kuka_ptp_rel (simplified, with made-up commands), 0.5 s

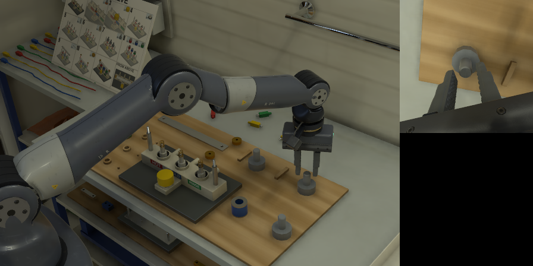R joints 12 76 29 0 74 -51, 712 -139 832, 1 0 -100, -62 78 0, 29. Torso joints 500. Base. Camera -160 -925 1768, 48 66 -57, 78 -62 -7

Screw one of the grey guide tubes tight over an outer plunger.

PTP_REL {A1 0.06, A2 1.86, A3 -0.26, A4 0.00, A5 -1.61, A6 -0.06}
